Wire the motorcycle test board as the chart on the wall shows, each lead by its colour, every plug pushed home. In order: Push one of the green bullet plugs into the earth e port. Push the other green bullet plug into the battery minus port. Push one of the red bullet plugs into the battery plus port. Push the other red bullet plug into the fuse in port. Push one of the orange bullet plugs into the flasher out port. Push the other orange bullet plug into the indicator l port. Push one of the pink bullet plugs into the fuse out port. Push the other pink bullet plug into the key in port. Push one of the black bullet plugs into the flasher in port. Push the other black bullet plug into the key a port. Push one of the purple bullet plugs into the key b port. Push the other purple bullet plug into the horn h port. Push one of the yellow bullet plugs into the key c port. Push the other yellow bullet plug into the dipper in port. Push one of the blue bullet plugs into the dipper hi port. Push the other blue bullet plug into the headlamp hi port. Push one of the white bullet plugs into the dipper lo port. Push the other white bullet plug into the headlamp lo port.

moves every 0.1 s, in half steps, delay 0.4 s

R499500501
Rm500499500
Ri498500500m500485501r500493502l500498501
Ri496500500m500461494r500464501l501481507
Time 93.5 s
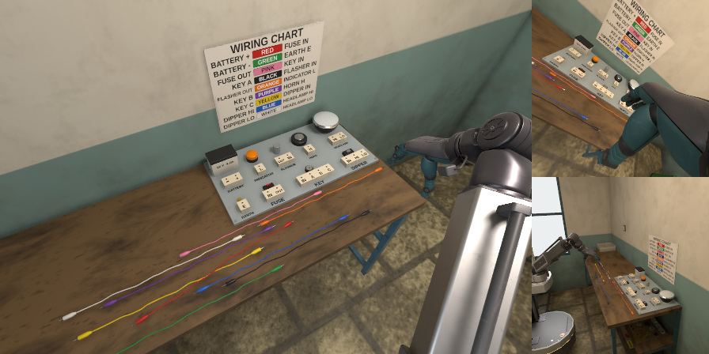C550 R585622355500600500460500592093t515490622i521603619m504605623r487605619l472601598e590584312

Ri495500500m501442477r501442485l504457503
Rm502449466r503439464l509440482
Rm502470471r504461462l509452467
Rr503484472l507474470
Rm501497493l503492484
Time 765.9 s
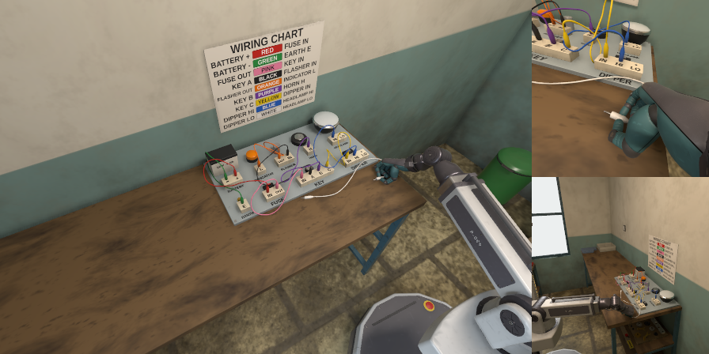C550 R612710425462589477463509593000t520536603i520557601m507535584r491531576l482531567e648667388

R499512501t499505498i501495499m500499496r500499496l500500497
R499510501t499508496i501492497m500499496r500499496
R499508501t499509495m500499496r500499496l500500498
R497506500i502491496m500499496r500499496l500500498
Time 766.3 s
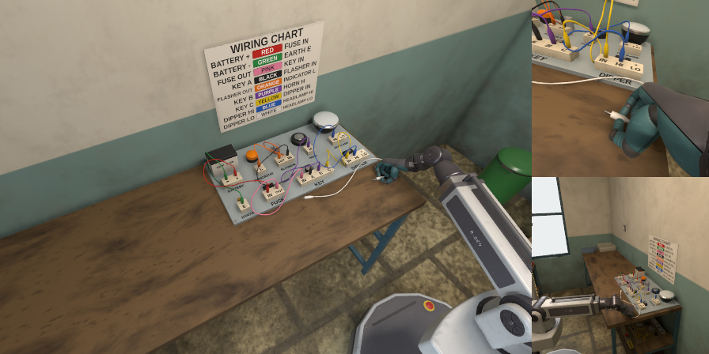C550 R612710425462589477463509593000t520537603i519557602m507533579r492529572l484530562e648667388

R497504500m500500497r500500496
Rm500500497l500501499
R499504501
R499500501t500510495i499490495m500501498r500500497
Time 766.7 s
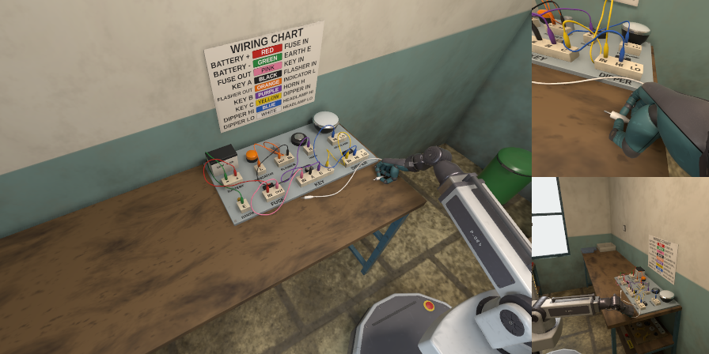C550 R612710425462589477463509593000t519537603i519557602m507532575r492528568l483530559e648667388

R499494501
R497484503500496497500
R497472506504494493500t500507495i498494497m500500499r500501498
R496460507508486483500t501505497i498497499
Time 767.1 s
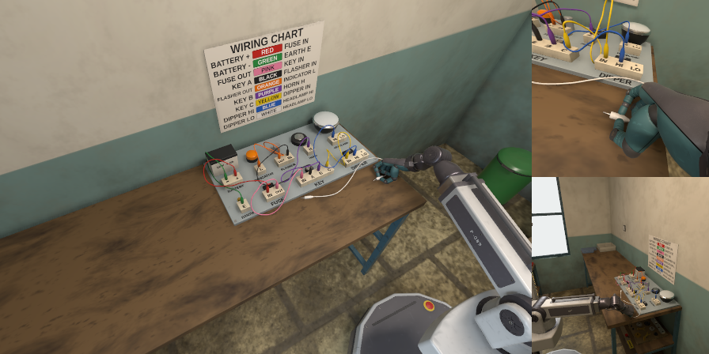C550 R611710425462589476463509593000t519537603i522557602m507532572r492528566l483531557e648667388

R496454510514478472500
R493450513521472465500i501496498
R490450516525470463500t500504496i501495497
R490450516525468463500
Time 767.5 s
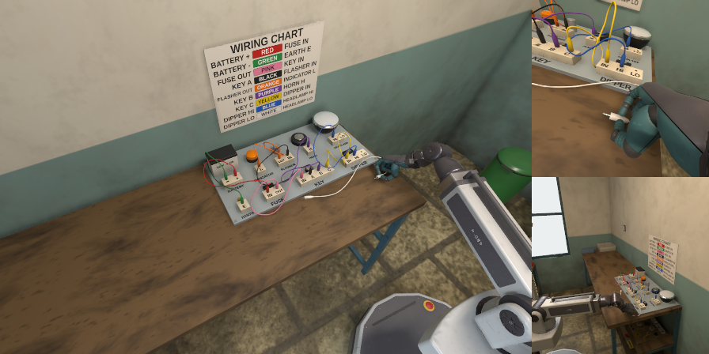C550 R611706425466591477461508592000t517537605i520556603m507533570r492529564l483531556e647664388

R490452516525466466500
R489452517527460470500
R490456518527456476500
R492462520524454482500i501494497
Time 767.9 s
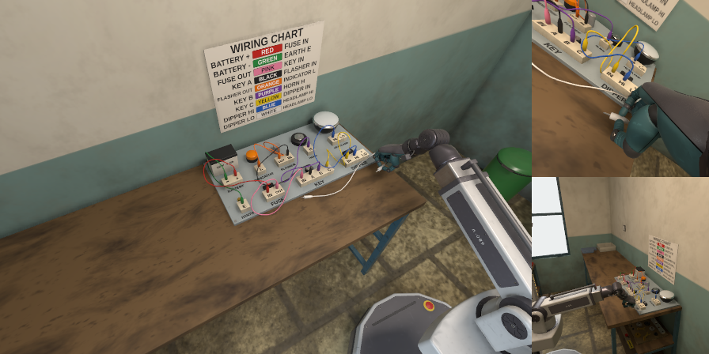C550 R611695428495599489445507583000t518537605i520556603m507532570r492529564l483531556e639651390

R490466521521452487500t500506496i501493496
R489466520520450491500t500507496i501492495
R489466520521450493500t500508495
R489468520521450496500t500509494i501491494
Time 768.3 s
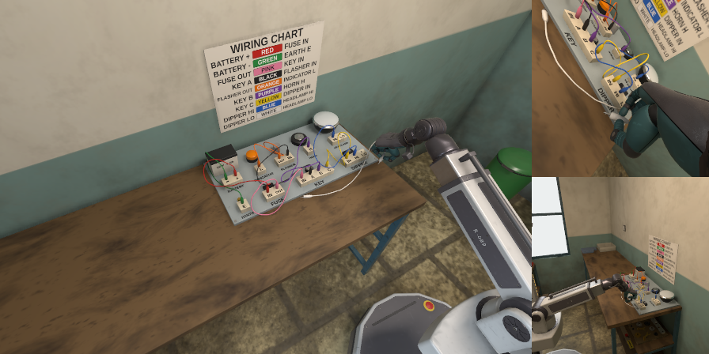C550 R609685432516598510423506564000t518537605i520556603m507532570r492529564l483531556e632642390

R490470521520448497500t500510493i502490493
R489474523521448499500i501491494
R487478527520450500500
R485484533517448503500
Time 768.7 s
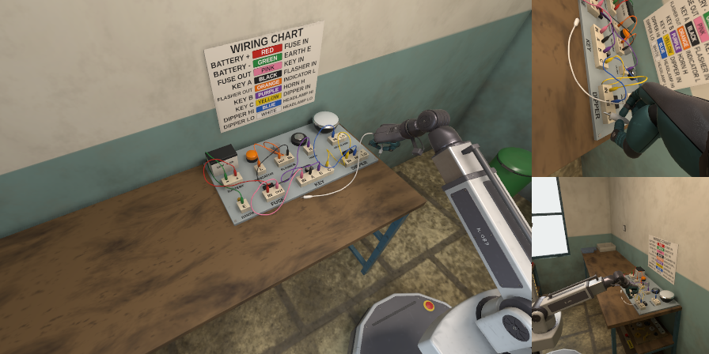C550 R607677437515594532406504533000t517537605i520556603m507532570r492529564l483531556e633637393

R480492537516448504500
R480498540516448507500
R480500540513446507500
R480500540513446507500
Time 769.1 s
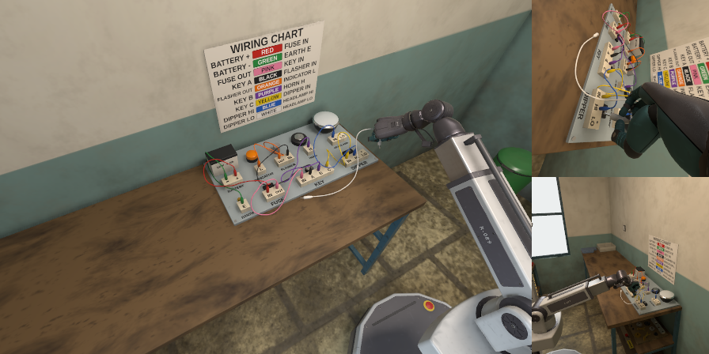C550 R603671443501587549400503496000t516537605i520556602m507532570r492529564l483531556e636634399

R479504538511448508500
R482514533510448510500
R486528528509448508500
R492544520507452510500
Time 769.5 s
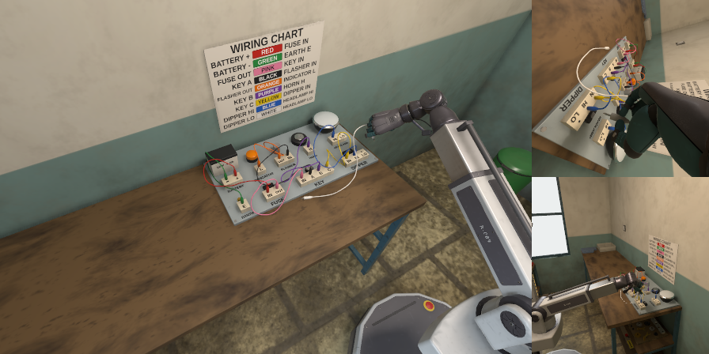C550 R598670451476581553410502457000t516537605i520556602m507532570r492529564l483531556e638635414

R494556511506458508500
R497562506503470506500
R500560503500484503500t501507495i501493496
R500542500t500504497i500496498l501500500
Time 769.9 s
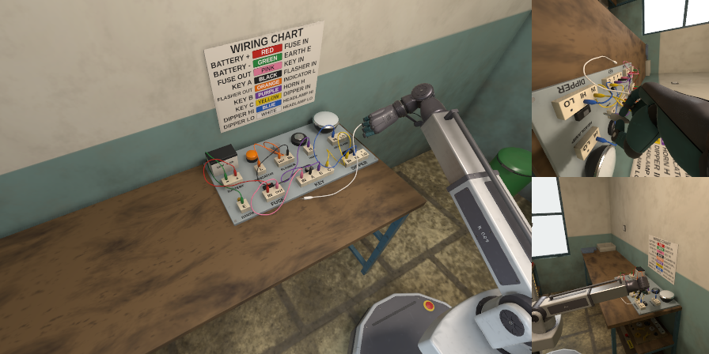C550 R594674457452575545432501426000t516537605i520556602m507532570r492529564l483531556e639639431

R500524500
R500514500l501500501
R501510501
hold
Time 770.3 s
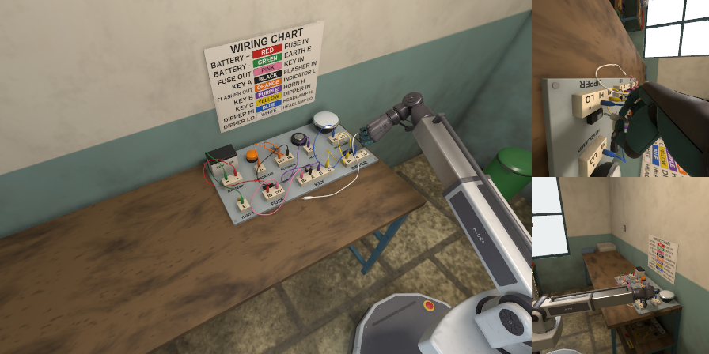C550 R593685458441572537447500415000t516537605i520556602m507532570r492529564l483531556e639651440

R500502500
hold
hold
hold
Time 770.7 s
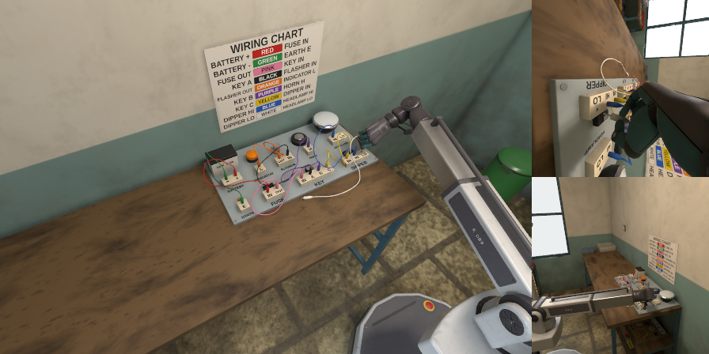C550 R593689458441572537447500415000t516537605i519556603m507532570r492529564l483531556e639655440

R499510501493500501500
R497518503487500504500
R497518503490500504500
R499512501
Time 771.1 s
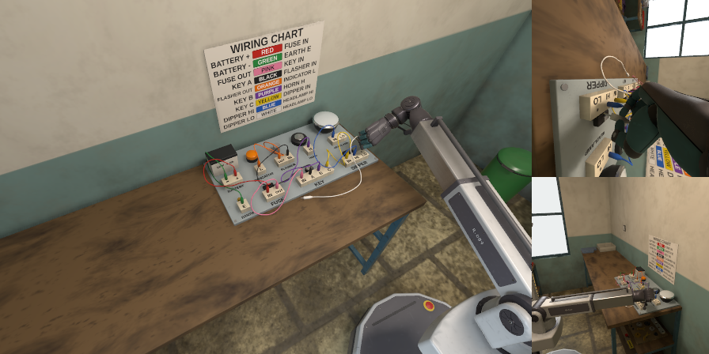C550 R593690457441572537447500415000t516537605i519556603m507532570r492529564l483531556e639655440

hold
hold
hold
hold
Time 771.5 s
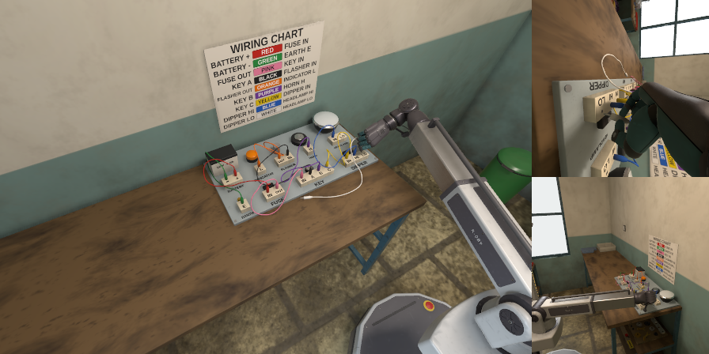C550 R592693458439573532447494415000t516537605i519556603m507532570r492529564l483531556e639658442

hold
R501502501
R501504501
Ri501494497m500500501
Rt501505497i502493496
Rt501506496i502492495
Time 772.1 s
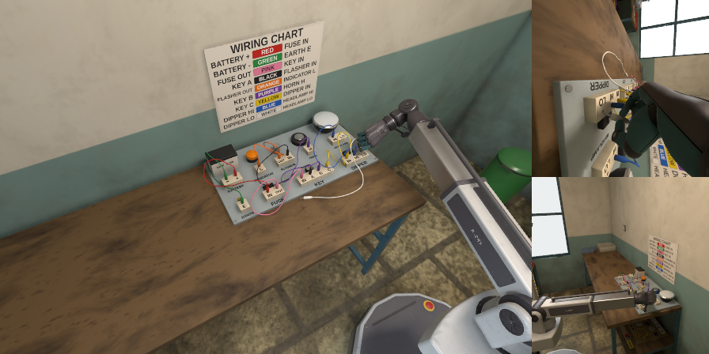C550 R592693457439573532447494415000t516537605i519556603m507532570r492529564l483531556e639659442

Rt501507495
Rt501509495i500492495
Rt501507495m500500499
Rt501504497i499496497
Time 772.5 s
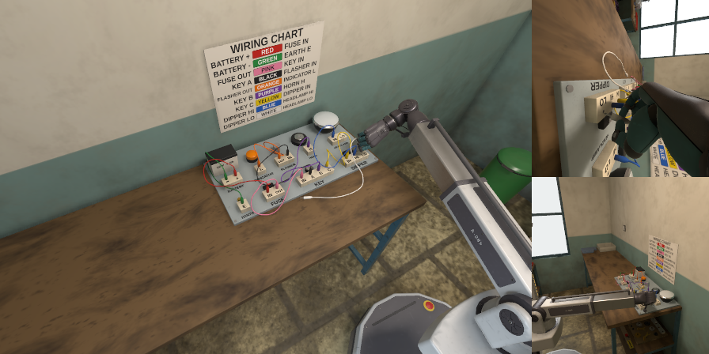C550 R592693457439573532447494415000t516537605i520556603m507532570r492529564l483531556e639659442

hold
Rt501503498i501495497
hold
hold
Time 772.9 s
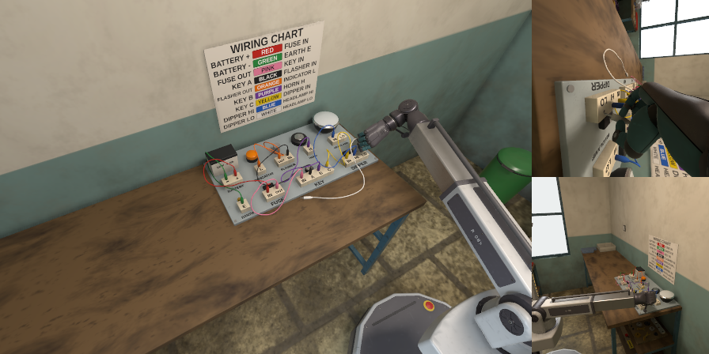C550 R592693458439573532447494415000t515537605i520556603m507532570r492529564l483531556e639659442

hold
hold
hold
hold
